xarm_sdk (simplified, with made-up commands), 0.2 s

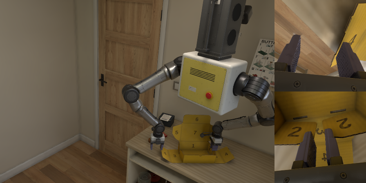R 265 24 79, 0 1 -100, 61 80 0, 19. L -70 282 76, 1 1 -100, 79 -61 0, 62. Base. Camera -1137 -660 1076, 62 69 -38, 76 -65 6
right.set_servo_cartesian([265.0, 23.5, 78.5, 179.8, -0.2, 142.7])
right.set_gripper_position(170)
left.set_servo_cartesian([-70.0, 282.1, 75.7, -179.9, -0.9, 52.2])
left.set_gripper_position(563)
base.move(0.0, 0.0, 0.0)

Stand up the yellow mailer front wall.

right.set_servo_cartesian([262.9, 21.6, 69.1, 180.1, -0.2, 142.6])
right.set_gripper_position(190)
left.set_servo_cartesian([-80.9, 287.9, 42.6, -179.8, -0.1, 52.2])
base.move(-0.1, 0.1, 0.0)
